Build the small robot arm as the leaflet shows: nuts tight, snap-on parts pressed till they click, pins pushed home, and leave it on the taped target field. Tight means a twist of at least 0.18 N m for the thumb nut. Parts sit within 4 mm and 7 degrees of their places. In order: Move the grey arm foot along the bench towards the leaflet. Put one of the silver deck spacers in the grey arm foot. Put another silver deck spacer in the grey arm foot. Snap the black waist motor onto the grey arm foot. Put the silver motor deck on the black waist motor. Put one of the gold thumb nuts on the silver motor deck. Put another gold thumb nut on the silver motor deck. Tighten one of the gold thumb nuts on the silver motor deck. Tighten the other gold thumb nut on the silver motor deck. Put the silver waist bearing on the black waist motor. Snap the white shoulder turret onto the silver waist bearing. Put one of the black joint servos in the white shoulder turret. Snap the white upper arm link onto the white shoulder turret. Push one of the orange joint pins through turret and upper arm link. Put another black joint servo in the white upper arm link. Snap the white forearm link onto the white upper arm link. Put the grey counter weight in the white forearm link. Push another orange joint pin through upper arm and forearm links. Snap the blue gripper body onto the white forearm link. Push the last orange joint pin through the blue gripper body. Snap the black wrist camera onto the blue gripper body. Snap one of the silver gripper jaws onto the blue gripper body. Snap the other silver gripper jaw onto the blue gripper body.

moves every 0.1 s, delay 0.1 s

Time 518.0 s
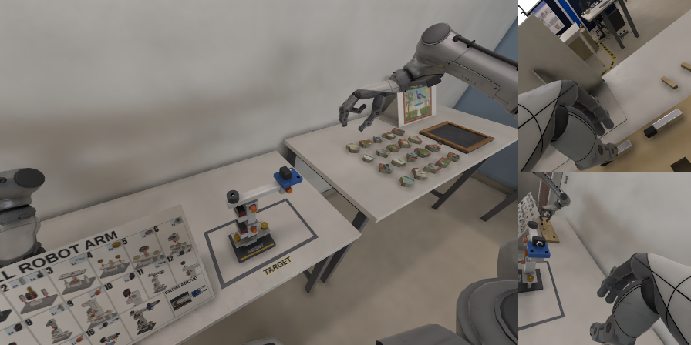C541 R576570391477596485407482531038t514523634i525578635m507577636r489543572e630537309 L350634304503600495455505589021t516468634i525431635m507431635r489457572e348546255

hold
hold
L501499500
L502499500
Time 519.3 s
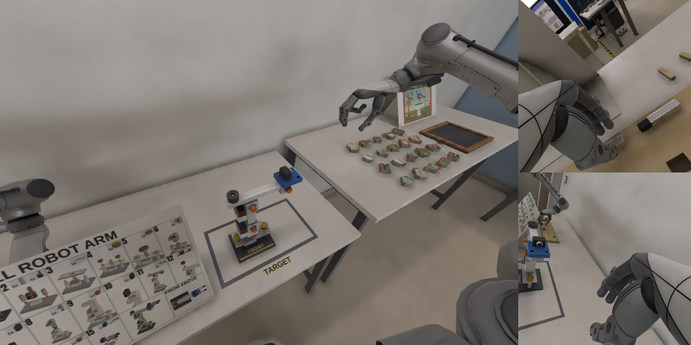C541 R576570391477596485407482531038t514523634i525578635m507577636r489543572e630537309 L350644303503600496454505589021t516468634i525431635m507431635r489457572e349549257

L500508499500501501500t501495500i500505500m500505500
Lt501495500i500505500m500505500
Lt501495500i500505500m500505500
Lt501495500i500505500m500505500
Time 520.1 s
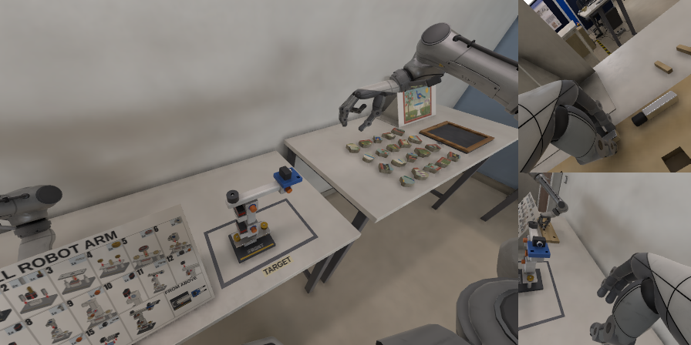C541 R576570391477596485407482531038t514523634i525578635m507577636r489543572e630537309 L350648303502600496455505589009t516464635i526438636m507438636r489457572e349552259

L500496499500499500500t502479492i498509496m499509495r500500497
L500491499t502480493r500500497
L500484499t502481493i498510496m499510496r500500497
L500480499t502481493r500500497
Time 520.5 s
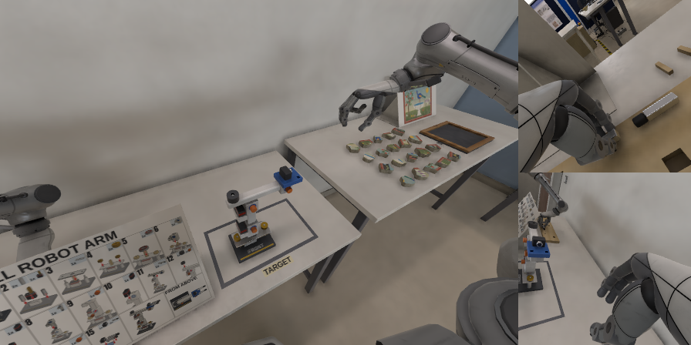C541 R576570391477596485407482531038t514523634i525578635m507577636r489543572e630537309 L350646303502600496454505589007t517462634i525438635m506439635r489457568e349551258

L500480499t502481493m500509496r500500497
L500483499t502481493r500499497
L501490499t502481493r500499497
Lt502481493r500499497
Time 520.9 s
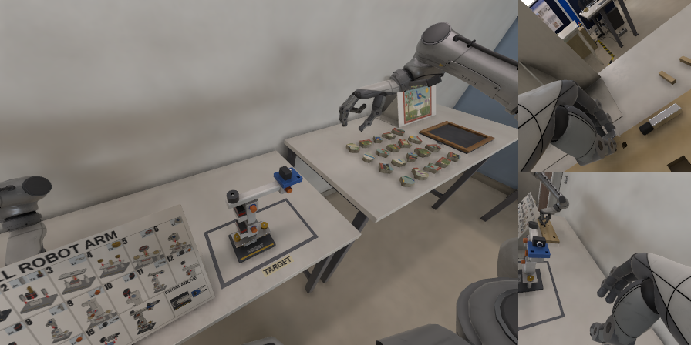C541 R576570391477596486407482531038t514523634i525578635m507577636r489543572e630537309 L350639303502600496454504589007t516462634i525439635m507439635r489456564e348547256

L500499499t502481493
Lt502481493r500499498
Lt501481493
Lt501481493r500498499
L502493500t501481493i498509497
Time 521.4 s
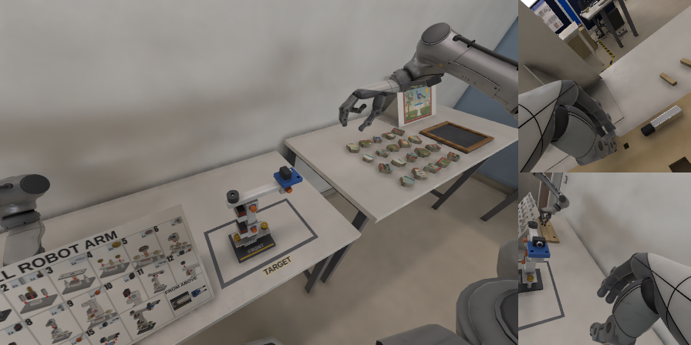C541 R576570391477596485407482531038t514523634i525578635m507577636r489543572e630537309 L350638303502600496454505589007t516462634i525439635m507439635r489455561e348547256

L505482502t501481493
L513473506t501481493e502486504
L525470512500500499500t501481494
L535471518t501481494
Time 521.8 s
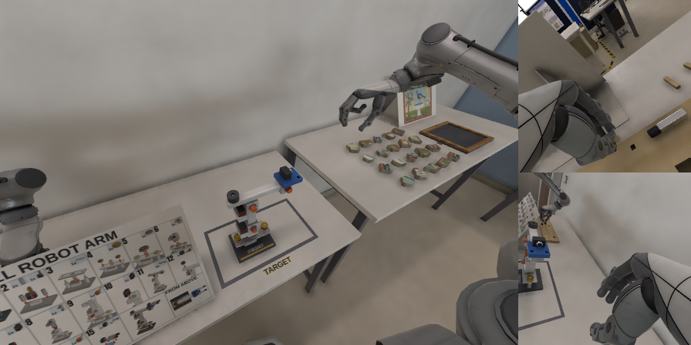C541 R576570391477596485407482531038t514523634i525578635m507577636r489543572e630537309 L353632305502600496454505589007t517462634i525439636m507439635r489453560e348544255

L541473522t501481493i499510496
L544475524t501481493
L546476524500500499500t501481493
L546477524t501481493i498509497e512494526
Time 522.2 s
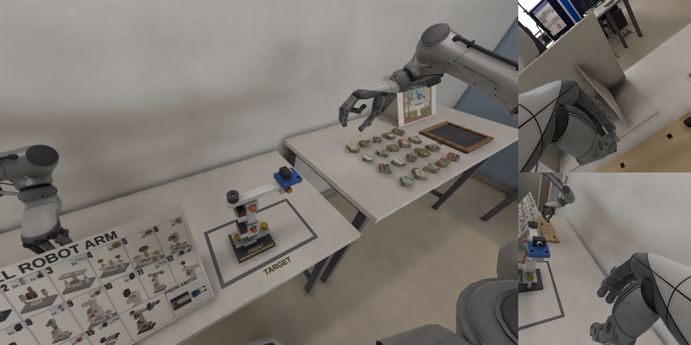C541 R576570391477596485407482531038t514523634i525578635m507577636r489543572e630537309 L368621313502600496455505589007t516462634i526439635m507439635r489453560e351540261

L546479523t501481493e514494529
L546479523t501481493e515496529
L547479523t501481493e517496530
L547479523501500498500t501481493e518496530
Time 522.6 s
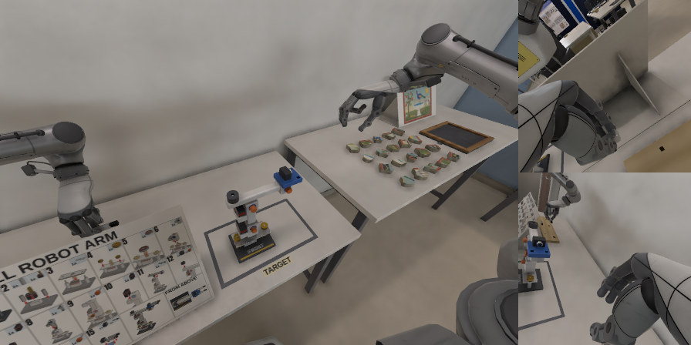C541 R576570391477596485407482531038t514523634i525578635m507577636r489543572e630537309 L387612323502600496455505589007t516462634i526439636m507439635r489453560e356538271

L547480522t501481493e520496531
L548480520t501481493e522495531
L549480518t501481493e523496530
L549480517t501481493e525495530
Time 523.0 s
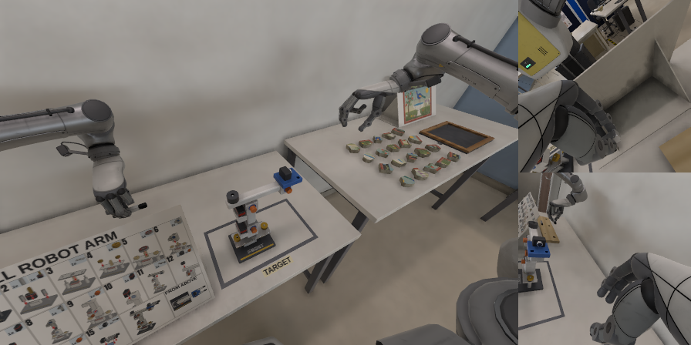C541 R576570391477596485407482531038t514523634i525578635m507577636r489543572e630537309 L407604333503600496455505589007t516462634i526439636m507439635r489453560e363535283

L549480516t501481493e526495528
L550480514t501481493e528494528
L551480512t501481493e528494525
L551480511501500498500t501481493i498510496e530492525
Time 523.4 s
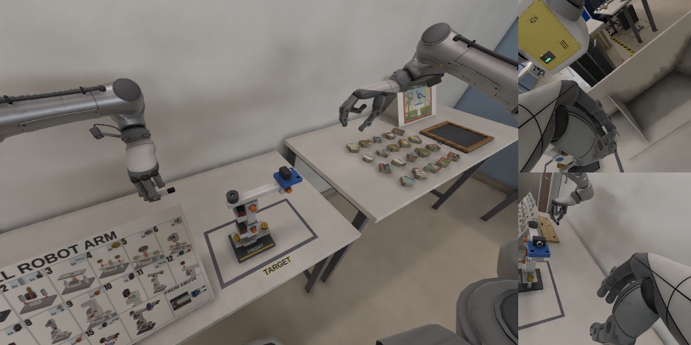C541 R576570391477596485407482531038t514523634i525578635m507577636r489543572e630537309 L428596340503600496455505589007t516462634i526439636m507439635r489453560e373532294

L551480509t501481493
L551480508t501481493
L551481507t501481493e534495522
L552481506t501481493e537492521
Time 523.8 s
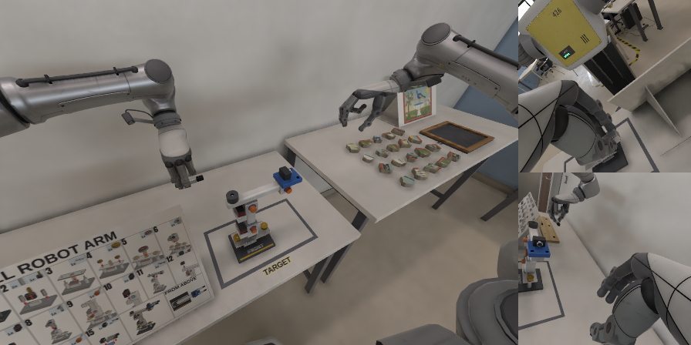C541 R576570391477596485407482531038t514523634i525578635m507577636r489543572e630537309 L449588344504600497455505589007t516462634i526439635m507439635r489453560e386529304

L553481504t501481493e538491519
L553481502t501480493e538493517
L552481501501500498500t501480493e539493516
L552481500t501480493e540493514
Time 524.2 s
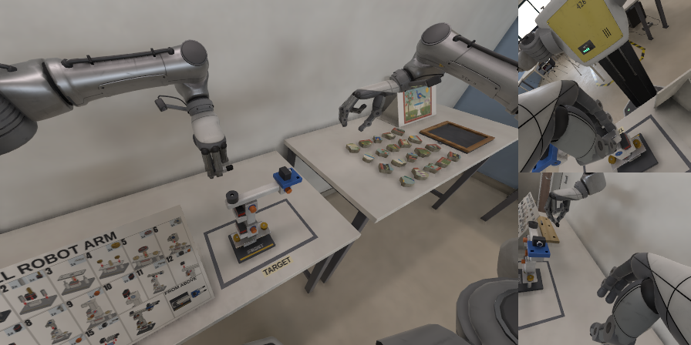C541 R576570390477596485407482531038t514523634i525578635m507577636r489543572e630537308 L471581347505600497455505589007t516462634i526439635m507439635r489453560e401525311

L552482500t501481493e543493513
L553483500t501480493e546494512
L553484500t501480493e548495510
L553485500t501480493e550497508
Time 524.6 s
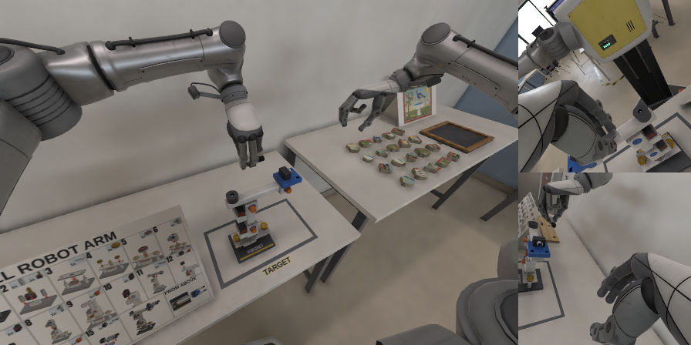C541 R576570390477596485407482531038t514523634i525578635m507577636r489543572e630537308 L493573347506600497455505589007t516462634i526439635m507439635r489453560e418521316

L554486500501500499500t501480493e552498505
L553490499t501480493e553500503
L550495499t501480493e553503501
L541504499t501480493e544508500
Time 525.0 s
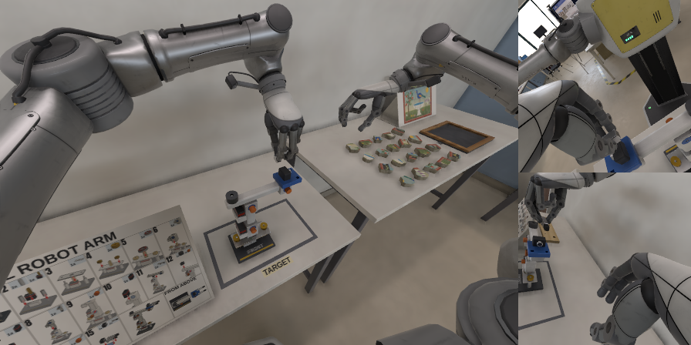C541 R576570390477596485407482531038t514523634i525578635m507577636r489543572e629537308 L515568348506600497455505589007t516462634i526439635m507439635r489453560e438519319

L526517500t501480493e528514501
L511523500t501480493e514515503
L502521499t501480493e504513502
L499514498t501480493
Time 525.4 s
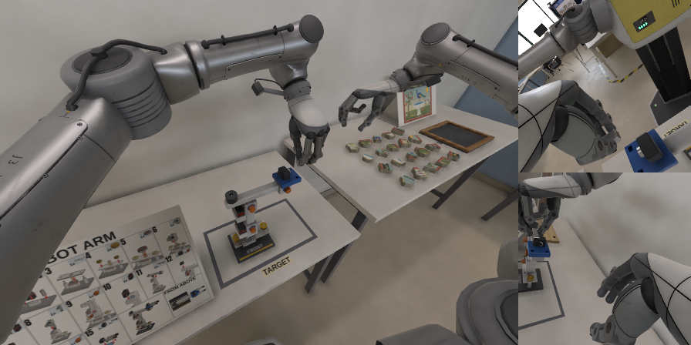C541 R575570391477596485407482531038t514523634i525578635m507577636r489543572e629537309 L528574348506600497455505589007t516462634i526439635m507439635r489453560e450523319

L499506498501500499500t501480493
Lt501480493
Lt501480493
Lt501480493
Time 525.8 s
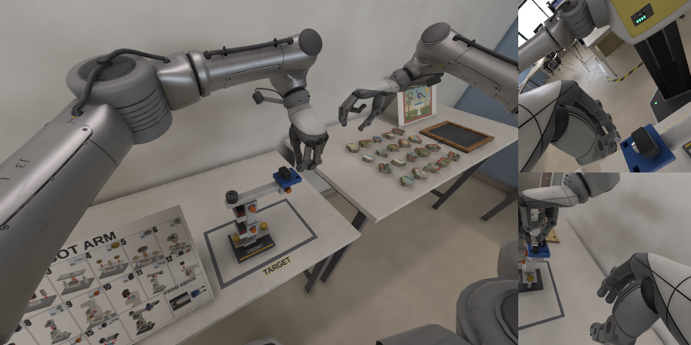C541 R575570390477596485407482531038t514523634i525578635m507577636r489543572e629537308 L528577348507600498455505589007t516462634i526439635m507439635r489453560e449525320

Lt501480493
Lt502480493
L497499497t502480493
Lt502480493
Lt502480493
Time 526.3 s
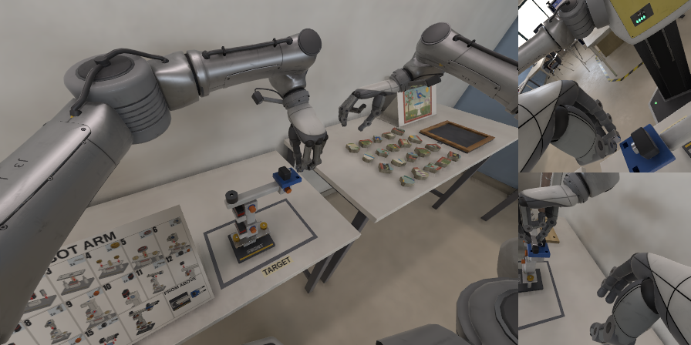C541 R575570390477596485407482531038t514523634i525578635m507577636r489543572e629537309 L528577348507600498455505589007t516462634i526439635m507439635r489453560e449525320

Lt502480493
Lt502480493
L499500499t502480493
L500503500499501501500t502480493
L502507501498502502500t502480493
L502509500499502502500t502480493
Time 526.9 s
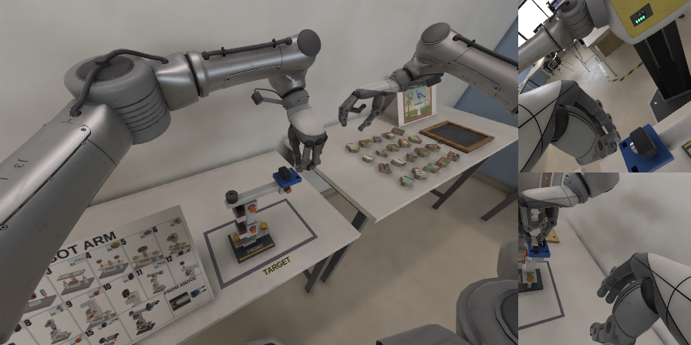C541 R575570390477596485407482531038t514523634i525578635m507577636r489543572e629537309 L528578348507600497456505589007t516462634i526439635m507439635r489453560e449525320

L500510499t502480493
L498510498t502480493
L498509498t502480493
L499505498t502480493
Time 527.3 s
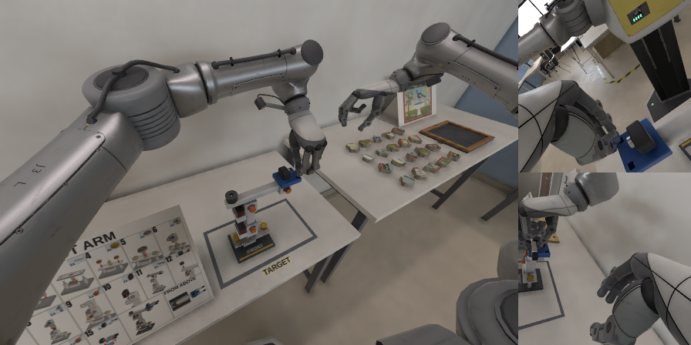C541 R575570390477596485407482531038t514523634i525578635m507577636r489543572e629537308 L528582349505600496457506590007t516462634i526439635m507439635r489453560e452528320

L500502498t502480493
Lt502480493
Lt502480493
Lt502480493
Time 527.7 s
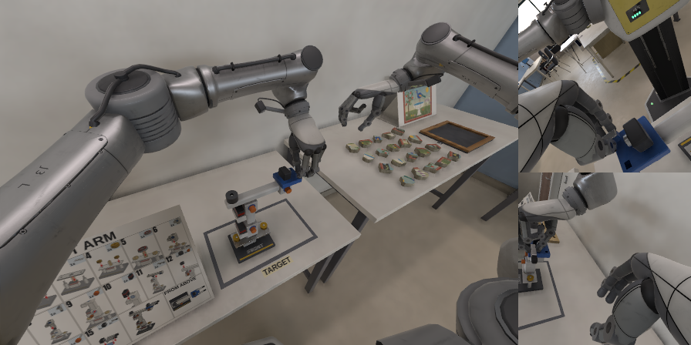C541 R575570390477596485407482531038t514523634i525578635m507577636r489543572e629537308 L528584349505600496457505590007t516462634i526439635m507439635r489453560e452529320

L499499499500499500500t502480493
L499500499t502480493
L499502498500499500500t502480493
L499503498t502480493
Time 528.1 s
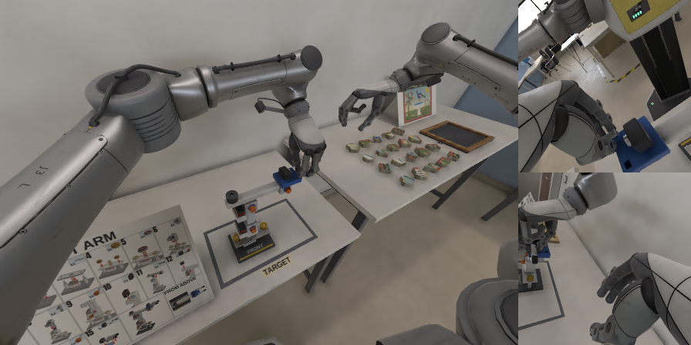C541 R575570390477596485407482531038t514523634i525578635m507577636r489543572e629537309 L528584349504600496456505590007t516462634i526439635m507439635r489453560e452529321

L499503498t502480493e505501500
L499502498t502480493
Lt502480493
L499501499t502480493
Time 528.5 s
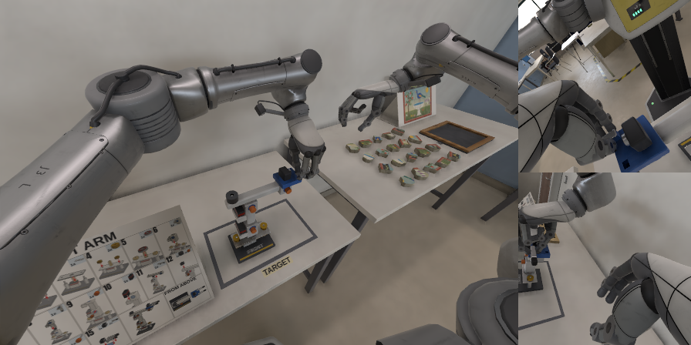C541 R575570390477596485407482531038t514523634i525578635m507577636r489543572e629537309 L528586349504600496456505590007t516462634i526439635m507439635r489453560e452530321

Lt502480493
Lt502480493
Lt502480493i497510496
L499500499t502480493
L498498499t502480493
L499497498t502481493
L499496498t502481493
Lt502481493
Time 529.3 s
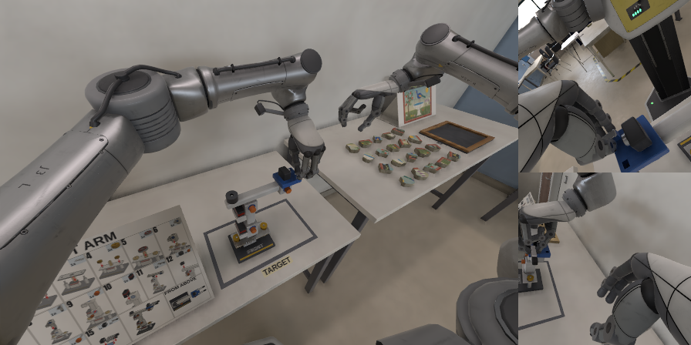C541 R575570391477596485407482531038t514523634i525578635m507577636r489543572e629537309 L528585349504600496456505590007t516462634i525439635m507439635r489453560e452529321

Lt502480493
Lt502481493
Lt502481493
Lt501485495i499508497m500507497
Lt500495499i500503499m500502499
Lt500501500i500499500m500499500
hold
Li499499500m500499500
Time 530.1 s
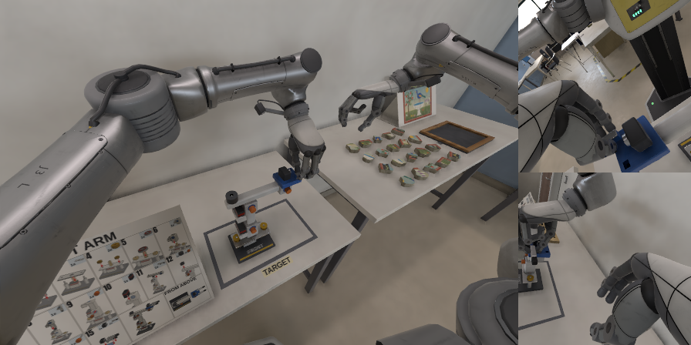C541 R575570390477596485407482531038t514523634i525578635m507577636r489543572e629537308 L528585349504600496456506590010t516464635i526438636m507437636r489453560e452529320

Lt500500499
Lt500502500i500497500m500497500
Lt499506500i500494500m500494500r500501503
Lt499505500m500495499r500501506
Lt500502500r500501506
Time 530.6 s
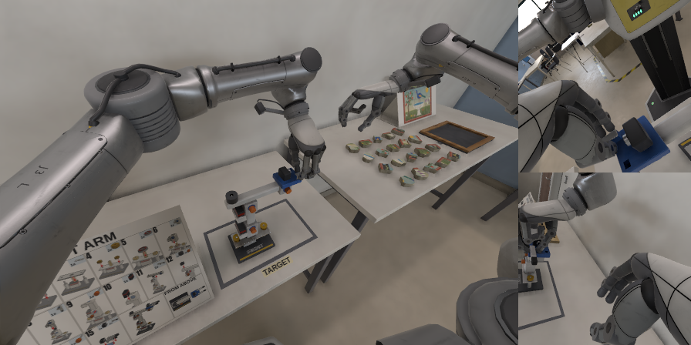C541 R575570390477596485407482531038t514523634i525578635m507577636r489543572e629537308 L528585349505600496456506590015t516466634i525434636m507434636r489454561e452529320

Lr500501506
Li501500500r500502505
L499497499r500502504
L499486499
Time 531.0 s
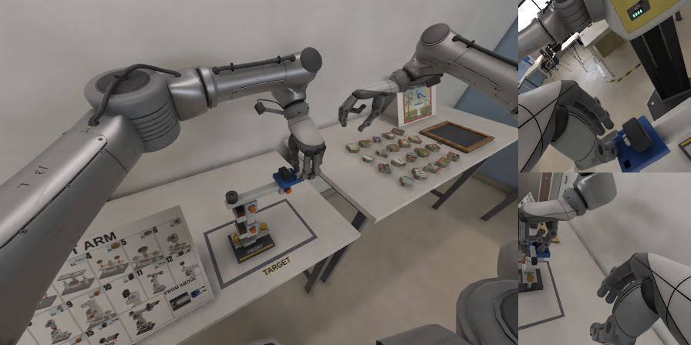C541 R575570390477596485407482531038t514523634i525578635m507577636r489543572e629537308 L528585349504600496456505590021t515468634i525431636m507431635r489455569e452529320

L498473498
L491461495e498480496
L480458492e485476495
L464469488e465481497
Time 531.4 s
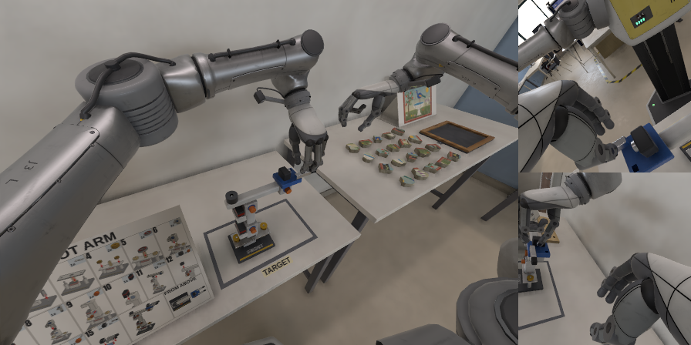C541 R575570390477596485407482531038t514523634i525578635m507577636r489543572e629537308 L527576348504600496456505590021t515468634i526431636m507431635r489457571e451524319

L450485485e449490498
L442497484e443496497
L441501486e445499494
L441502487e448499491
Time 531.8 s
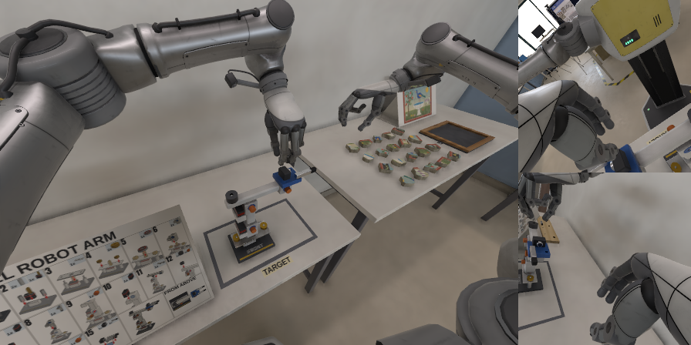C541 R575570391477596485407482531038t514523634i525578635m507577636r489543572e629537309 L509567344505600497456505590021t515468634i526431636m507431635r489457571e431517318

L441501488499500501500
L441500489
L440499490e455503484
L439499490e457501481
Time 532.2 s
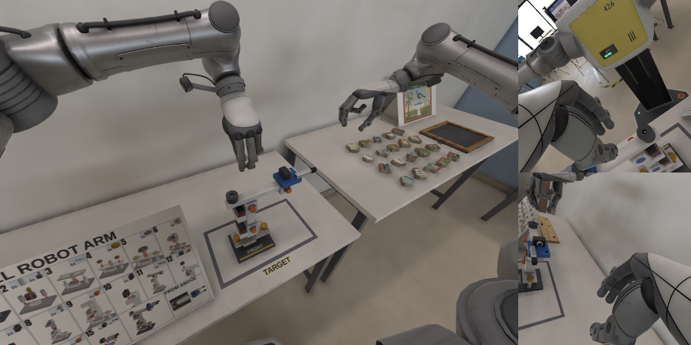C541 R576570391477596485407482531038t514523634i525578635m507577636r489543572e630537309 L486568339505600497456505590021t515468634i526431636m507431635r489457571e408517312

L440499490e459501479
L440500490499500501500e461505479
L440502491e464505478
L440505491e466506477
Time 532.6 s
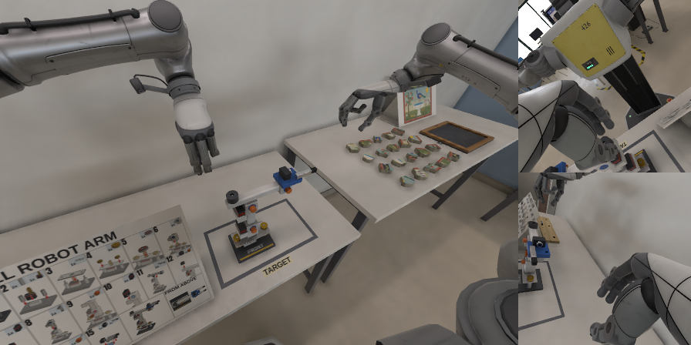C541 R576570391477596485407482531038t514523634i525578635m507577636r489543572e630537309 L462568336505600497456505589021t515468634i526431636m507431635r489457571e390517303

L441508491e468507476
L442511491e470509476
L442515490e472511477
L443519490e474513477
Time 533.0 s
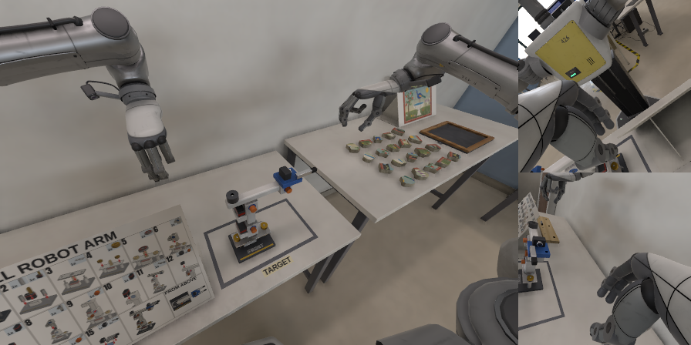C541 R576570391477596485407482531038t514523634i525578635m507577636r489543572e630537309 L438570333505600497455505589021t515468634i526431636m507431635r489457571e375519292

L445524490e477514479
L448529490
L450532490
L452536490500500502500
